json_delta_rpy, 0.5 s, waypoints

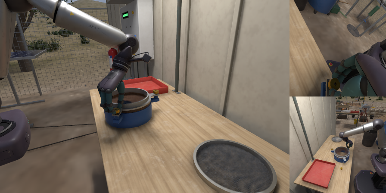R 439 -178 903, 0 0 -100, -94 -34 0, 19, tips 15 29 124, 23 64 125, 6 62 125, -10 41 62, -21 40 56. Base. Camera 243 -674 1162, 50 77 -39, 83 -56 -4

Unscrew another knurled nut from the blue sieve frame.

{"arm": {"position": {"x": 0.1, "y": 0.1, "z": 0.2}, "rotation": {"roll": 0.1, "pitch": -0.1, "yaw": 63.6}, "grip": 0.04, "thumb": {"thumb_x": 1.3, "thumb_y": 16.1, "thumb_z": -4.6}, "index": {"index_x": -1.0, "index_y": -9.7, "index_z": -2.9}, "middle": {"middle_x": -1.0, "middle_y": -6.4, "middle_z": -1.9}, "ring": {"ring_x": 0.1, "ring_y": 0.5, "ring_z": -4.2}, "little": {"little_x": 0.5, "little_y": 0.8, "little_z": -4.0}}, "base": {"forward": -0.3, "left": -0.6, "turn_left": 0.0}}
